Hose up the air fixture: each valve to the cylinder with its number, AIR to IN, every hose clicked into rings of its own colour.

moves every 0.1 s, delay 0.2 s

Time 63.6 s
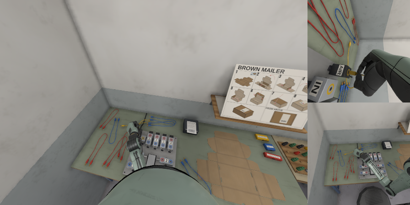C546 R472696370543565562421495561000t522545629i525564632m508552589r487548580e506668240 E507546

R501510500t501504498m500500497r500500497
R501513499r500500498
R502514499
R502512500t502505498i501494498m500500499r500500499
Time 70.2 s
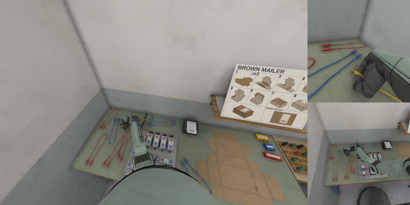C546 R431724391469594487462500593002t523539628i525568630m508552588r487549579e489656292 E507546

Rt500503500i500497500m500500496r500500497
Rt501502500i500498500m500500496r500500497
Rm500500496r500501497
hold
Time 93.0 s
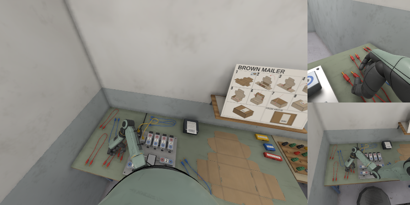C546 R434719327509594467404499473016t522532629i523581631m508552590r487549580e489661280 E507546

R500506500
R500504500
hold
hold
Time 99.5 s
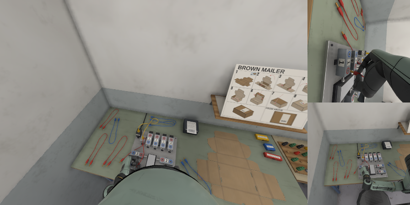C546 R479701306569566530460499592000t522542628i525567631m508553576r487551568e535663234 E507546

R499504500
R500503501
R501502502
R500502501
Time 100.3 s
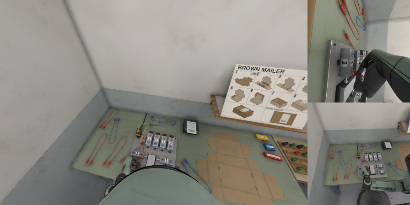C546 R479704307569566531460499592000t522542628i525567631m508553576r487551568e535663233 E507546

R494502497
R495501498
R497501498
hold
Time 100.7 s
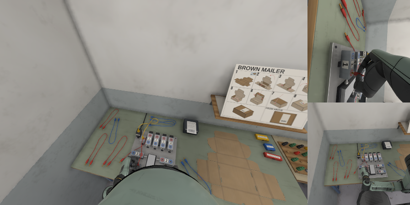C546 R477704305569566531460499592000t521542628i524567631m508553576r487551568e534663235 E507546

hold
hold
Rt503513494i503486491m500501501
R500501500t504521489i505479486r500500501
R500502500t504524486i505477483
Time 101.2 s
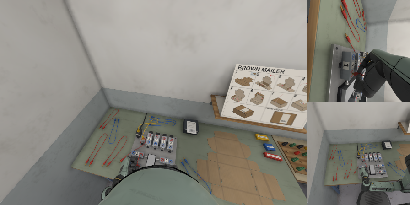C546 R476705305569566531460499592000t522542628i524567631m508553576r487551568e533663235 E507546

R500503499t504525486i505476483m500500499r500501500
R500503499i506475482r500501499
R500503499
R500504499
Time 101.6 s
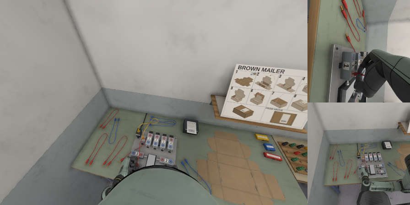C546 R476705305569566531460499592000t521543628i525568632m508554577r487551569e533663235 E507546

R501505499
hold
hold
R500502500t504518490i504480487
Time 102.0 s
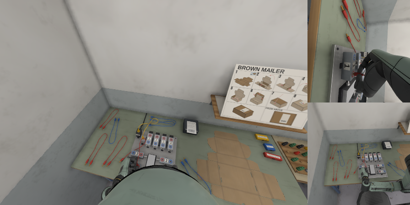C546 R476706305569566531460499592000t520543628i524568632m508554576r487552568e533664236 E507546

R500500500500500500500t501506497i501493496
R500499500t500499500i500501500
R500498500
R501494500t500499500
R503489501t500499500i500501500
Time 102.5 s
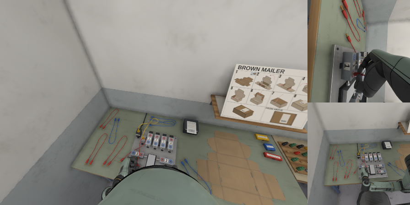C546 R476705305569566531460498592000t520543628i524568632m508554576r487552568e533663235 E507546

R504488501t500497500i499503500
R504489501t501494500i499508499m500499504r500499503
R502493501t501496500i499506499m500498508r500499506
Rt501499500i500503499m500498509r500499506
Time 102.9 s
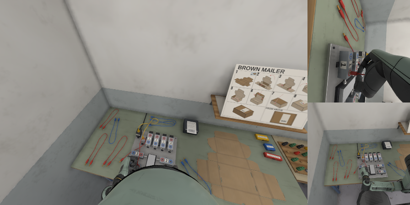C546 R477702305569566531460499592002t520541628i524570632m508554576r487552568e534663235 E507546

Ri500499499m500500508r500499506
Rm500501505r500498505
Rt500502500i500498500m500501504r500498505
R500501500t501504500i501495500
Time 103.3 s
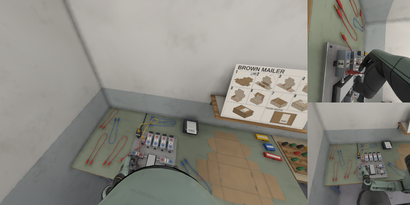C546 R477700306569566531460499592007t522538628i524576631m508551586r487550575e534663235 E507546

hold
R500501500t500503500i500495500
R500501500t500502500i500495500
R500502500t500502500i501495500
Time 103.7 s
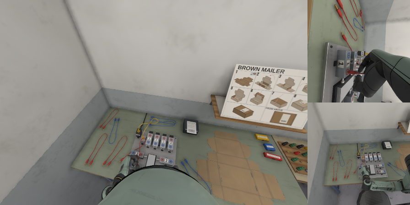C546 R477700306569566531460499592003t522540628i524572631m508552590r487548580e534663235 E507546

Rt500503500i501495500
R500501500t500504500i501495500
R500502500t500504500i500495499
R501504500t500504500i500495499
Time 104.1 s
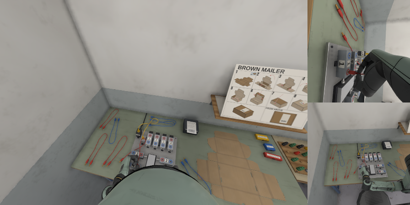C546 R477701306569566531460499592000t522543629i525566631m508552590r487548580e534663235 E507546

R501506500t500500499i500499499
R501509500t502509495i502490494m500500498r500500498
R501510500t504519489i504482488m500499496r500500496
R501510500t505525485i505477484
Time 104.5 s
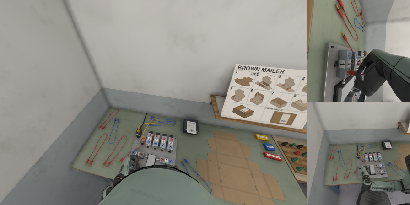C546 R477702306568566531460498592000t521545629i525564631m508552590r487548580e534663235 E507546

R501510500m500500496r500500496
Rm500500496r500500497
R501510499m500500496r500500497
Rm500500496r500501497
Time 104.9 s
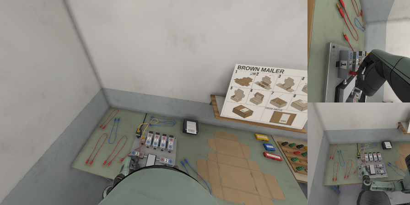C546 R477703306568566531460498592000t519547628i525563630m508552585r487548575e534663235 E507546

Rm500500496r500501497
Rt507522486i505478485r500500497
R500505500t506514491i503486491m500500501r500499501
R500501500500500500500t504499498i500503498m500500503r500499506
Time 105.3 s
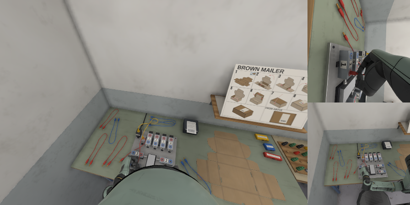C546 R477703306568566531460497592000t519547627i525563630m508552580r487549571e534663235 E507546

R500499500t503488501i498515501m499500508r500499507
R499499499t503486502i497518502r500500507
R499497499t503486503i498514502m500501506
R499495500t501495501i500504500m500500503
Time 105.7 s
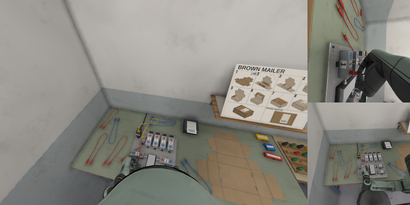C546 R477703306568567531460498592000t519546627i525564628m508552582r487548574e535663234 E507546

R497489499t500500499m500500502
R493482497t499502499m500500501
R487473495i500499500
R482468494499500501500
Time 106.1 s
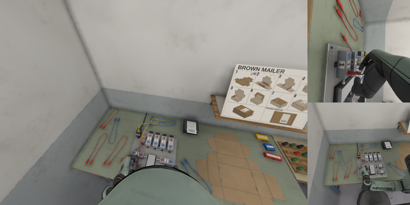C546 R476700306568566531460497592014t523533629i523580630m508552589r487548580e534663235 E507546

R479470500497501508500
R478477507494502516500
R478487511492503520500
R478496512491502522500
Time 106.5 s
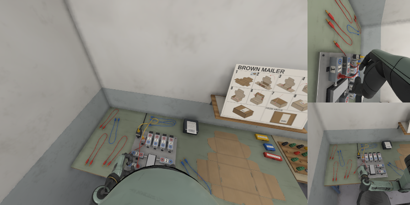C546 R469687304564571530460497592013t522534628i523579630m508552589r487548580e528665238 E507546

R478501513491502522500
R479503513492502522500
R479506512492502523500
R480508511492502523500
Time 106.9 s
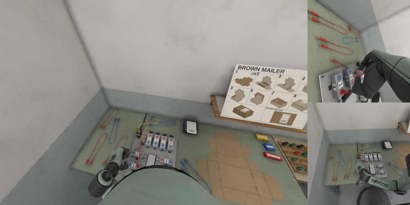C546 R458685309538591516465498594013t522534628i523579630m508552589r487548580e520667236 E507546

R484510510493502520500
R488511508494502516500
R491510505495502512500
R494507503497501509500
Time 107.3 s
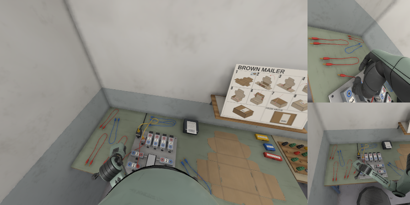C546 R448689313507600503468499595013t522534628i523579630m508552589r487548580e517667233 E507546

R498504502499501505500
R500502500
hold
hold
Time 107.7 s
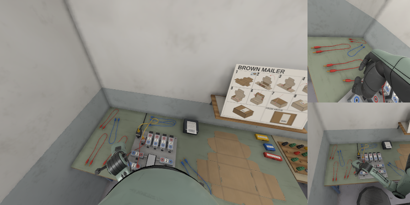C546 R444692315494600498471500596013t522534628i523579630m508552589r487548580e517667231 E507546

B499500500
B491500500
B478500500
B465500500
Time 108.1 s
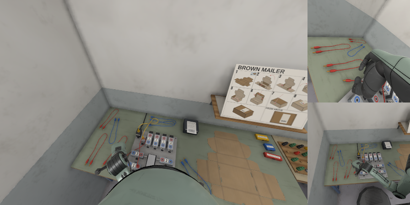C546 R444692314494600498471500596013t522534628i523579630m508552589r487548580e517666231 E507546

B460500500
B463500500
B474500500
B489500500
